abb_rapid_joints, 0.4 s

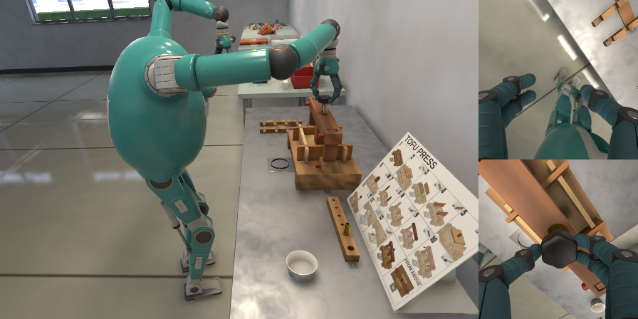R joints 94 48 -66 69 90 -98 95, 575 -190 1036, 3 -1 -100, 59 -81 3, 38, tips 0 -28 145, 12 27 147, -12 27 146. L joints -3 126 20 125 -58 75 -20, 310 331 1070, 1 0 -100, 51 -86 0, 56, tips 0 37 146, 12 -36 147, -12 -36 146. Torso joints 481. Base. Camera 0 -1159 1418, 20 84 -51, 96 -26 -5
T_ROB_R: MoveAbsJ [94.4,47.7,-65.6,69.1,89.8,-97.7,95.4], vmax, fine, tool0;
T_ROB_R: g_MoveTo 37.8;
T_ROB_R: Set_thumb [0.0,-27.8,144.8];
T_ROB_R: Set_index [11.5,27.1,146.7];
T_ROB_R: Set_middle [-11.5,27.3,146.3];
T_ROB_L: MoveAbsJ [-3.1,126.0,20.5,125.0,-57.5,74.9,-19.5], vmax, fine, tool0;
T_ROB_L: g_MoveTo 55.9;
T_ROB_L: Set_thumb [0.0,36.9,145.6];
T_ROB_L: Set_index [11.5,-35.9,146.8];
T_ROB_L: Set_middle [-11.5,-36.1,146.4];
Set_torso [480.9];
Set_base [0.0,0.0,0.0];

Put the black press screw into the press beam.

T_ROB_R: MoveAbsJ [95.2,46.3,-66.1,66.8,89.9,-99.0,144.5], vmax, fine, tool0;
T_ROB_R: g_MoveTo 23.4;
T_ROB_R: Set_thumb [0.0,-4.3,136.1];
T_ROB_R: Set_index [11.5,7.3,140.7];
T_ROB_R: Set_middle [-11.5,8.6,140.5];
T_ROB_L: MoveAbsJ [-2.5,125.7,20.4,125.1,-57.6,75.3,-19.3], vmax, fine, tool0;
T_ROB_L: g_MoveTo 56.2;
T_ROB_L: Set_thumb [0.0,37.8,145.6];
T_ROB_L: Set_index [11.5,-36.0,146.8];
T_ROB_L: Set_middle [-11.5,-35.8,146.4];
